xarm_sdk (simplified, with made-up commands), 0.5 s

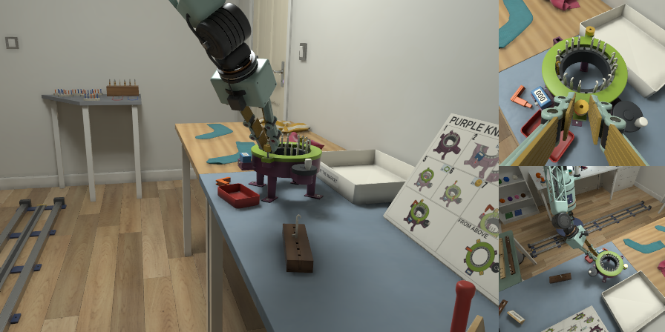R 1032 -157 934, 44 43 -79, 71 -71 0, 24. Camera 707 -1201 1177, 25 93 -28, 97 -25 2
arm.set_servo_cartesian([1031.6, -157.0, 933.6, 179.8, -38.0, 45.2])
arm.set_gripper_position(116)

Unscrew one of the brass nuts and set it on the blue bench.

arm.set_servo_cartesian([1029.7, -216.2, 898.3, 179.8, -38.1, 45.2])
arm.set_gripper_position(63)
